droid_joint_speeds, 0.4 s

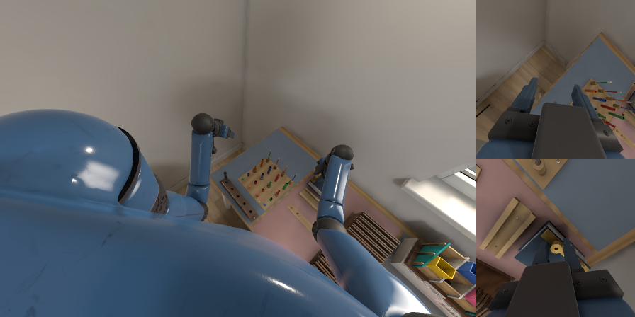R joints -2 25 75 0 -100 -118, 588 -200 832, 0 0 -100, 87 49 0, 31. L joints 16 5 130 9 -102 -3, 511 301 1006, 56 0 -83, 12 -99 9, 70. Torso joints 685. Base. Camera 92 29 1595, 47 22 -86, 43 -90 0

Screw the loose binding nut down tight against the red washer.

[0.00, 0.00, 0.00, 0.00, 0.00, 0.03, 0.89, 0.00, 0.00, 0.00, 0.00, 0.00, 0.00, 0.26, 0.000, 0.000, 0.000, 0.000]
